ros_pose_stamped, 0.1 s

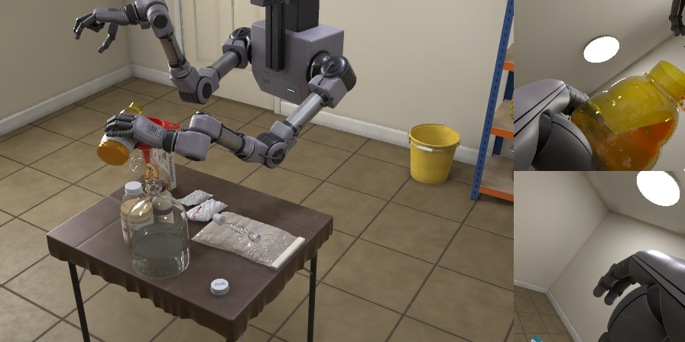R 658 -241 538, 55 -32 -77, 67 -38 63, 63, tips 15 8 125, 24 86 125, 5 86 125, -11 40 66, -27 38 59. L 751 23 353, 45 -80 -40, -42 21 -88, 80, tips 16 7 124, 24 -90 126, 5 -87 128, -14 -88 122, -37 -88 109. Base. Camera 1576 1435 1146, -60 -62 -50, -72 70 -1
right_pose: {position: {x: 0.6580, y: -0.2413, z: 0.5381}, orientation: {x: 0.814, y: 0.474, z: 0.167, w: 0.291}}
right_gripper: {position: 0.0630}
right_thumb: {thumb_x: 0.0153, thumb_y: 0.0077, thumb_z: 0.1245}
right_index: {index_x: 0.0240, index_y: 0.0856, index_z: 0.1252}
right_middle: {middle_x: 0.0050, middle_y: 0.0857, middle_z: 0.1252}
right_ring: {ring_x: -0.0113, ring_y: 0.0401, ring_z: 0.0660}
right_little: {little_x: -0.0270, little_y: 0.0376, little_z: 0.0592}
left_pose: {position: {x: 0.7508, y: 0.0226, z: 0.3532}, orientation: {x: -0.319, y: 0.775, z: -0.542, w: 0.064}}
left_gripper: {position: 0.0802}
left_thumb: {thumb_x: 0.0161, thumb_y: 0.0069, thumb_z: 0.1244}
left_index: {index_x: 0.0244, index_y: -0.0901, index_z: 0.1262}
left_middle: {middle_x: 0.0050, middle_y: -0.0867, middle_z: 0.1280}
left_ring: {ring_x: -0.0145, ring_y: -0.0882, ring_z: 0.1220}
left_little: {little_x: -0.0367, little_y: -0.0883, little_z: 0.1093}
base: {forward: 0.0000, left: 0.0000, turn_left: 0.000}

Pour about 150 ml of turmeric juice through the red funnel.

right_pose: {position: {x: 0.6586, y: -0.2410, z: 0.5382}, orientation: {x: 0.814, y: 0.474, z: 0.168, w: 0.291}}
right_gripper: {position: 0.0633}
right_thumb: {thumb_x: 0.0154, thumb_y: 0.0077, thumb_z: 0.1245}
right_index: {index_x: 0.0243, index_y: 0.0855, index_z: 0.1251}
right_middle: {middle_x: 0.0050, middle_y: 0.0851, middle_z: 0.1252}
right_ring: {ring_x: -0.0113, ring_y: 0.0401, ring_z: 0.0661}
right_little: {little_x: -0.0271, little_y: 0.0375, little_z: 0.0593}
left_pose: {position: {x: 0.7506, y: 0.0225, z: 0.3541}, orientation: {x: -0.336, y: 0.769, z: -0.541, w: 0.045}}
left_gripper: {position: 0.0654}
left_thumb: {thumb_x: 0.0165, thumb_y: -0.0351, thumb_z: 0.1261}
left_index: {index_x: 0.0235, index_y: -0.0737, index_z: 0.1265}
left_middle: {middle_x: 0.0050, middle_y: -0.0645, middle_z: 0.1221}
left_ring: {ring_x: -0.0145, ring_y: -0.0836, ring_z: 0.1219}
left_little: {little_x: -0.0371, little_y: -0.0880, little_z: 0.1097}
